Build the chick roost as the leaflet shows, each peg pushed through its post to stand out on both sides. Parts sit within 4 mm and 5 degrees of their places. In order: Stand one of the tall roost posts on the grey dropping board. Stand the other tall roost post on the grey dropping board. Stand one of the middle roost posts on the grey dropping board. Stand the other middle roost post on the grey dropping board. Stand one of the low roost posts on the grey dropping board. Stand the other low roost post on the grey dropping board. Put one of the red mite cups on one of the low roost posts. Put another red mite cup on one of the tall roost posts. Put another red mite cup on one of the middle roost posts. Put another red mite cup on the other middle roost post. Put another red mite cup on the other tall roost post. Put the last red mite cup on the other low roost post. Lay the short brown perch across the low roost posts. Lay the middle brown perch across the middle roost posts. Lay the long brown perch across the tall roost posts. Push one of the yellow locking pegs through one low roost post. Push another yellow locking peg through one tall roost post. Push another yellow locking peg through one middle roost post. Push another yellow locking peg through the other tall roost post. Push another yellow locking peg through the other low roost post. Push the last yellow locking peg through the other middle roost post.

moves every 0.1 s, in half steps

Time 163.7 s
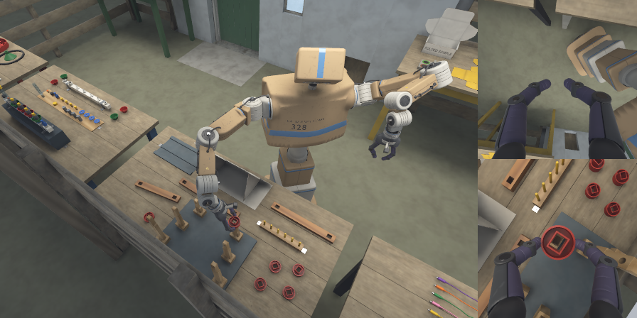C552 R478787390543590496493499400050t500468646i500534646e454709447 L647747448504600498409505541020t500519646i500482647e685665486

R503506503
hold
hold
hold
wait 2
R504496504
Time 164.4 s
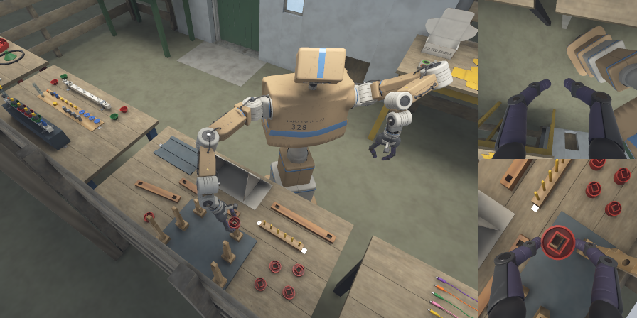C552 R478789390542590496494498400050t500468646i500534646e454709447 L647747448504600498409505541020t500519646i500482647e685665486

R507494504
hold
hold
hold
R502498504
R502502504
